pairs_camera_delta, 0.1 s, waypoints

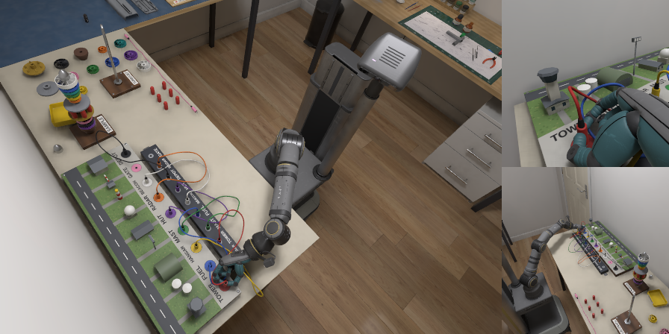R -76 340 899, -26 96 10, -97 -26 -1, 2, tips 16 28 90, 16 48 92, 6 37 53. Base. Camera 987, 13 -53 -84

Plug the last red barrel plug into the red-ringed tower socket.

position x=-1 y=+3 z=+1 rotation rx=-0.3 ry=-0.1 rz=+0.1 grip=-2 thumb thumb_x=+0 thumb_y=+10 thumb_z=-4 index index_x=+1 index_y=-9 index_z=-5 middle middle_x=+0 middle_y=+0 middle_z=+0 | base forward=+0 left=+0 turn_left=+0.0
